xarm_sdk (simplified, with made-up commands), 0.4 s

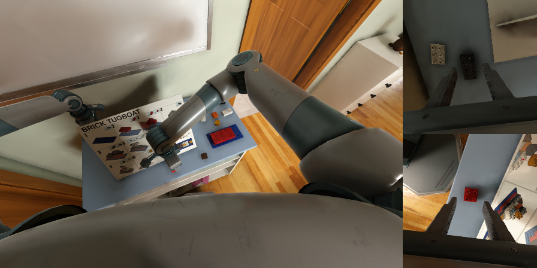R 341 107 55, 0 -1 -100, 86 50 0, 56. L 540 470 49, 0 -1 -100, -95 -30 0, 56. Base. Head -5 61. Camera 121 -1 725, 49 -4 -87, -9 -100 0
right.set_servo_cartesian([340.9, 107.3, 55.2, -179.9, 0.5, 120.2])
right.set_gripper_position(374)
left.set_servo_cartesian([539.7, 470.4, 49.3, 179.8, -0.3, -72.6])
left.set_gripper_position(374)
base.move(0.0, 0.0, 0.0)
head.move(-4.9, 60.6)

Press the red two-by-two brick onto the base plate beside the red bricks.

right.set_servo_cartesian([335.5, 118.3, 50.0, -180.2, 0.1, 120.9])
left.set_servo_cartesian([540.0, 469.8, 49.4, 179.9, -0.3, -72.6])
base.move(0.0, -0.1, 0.0)
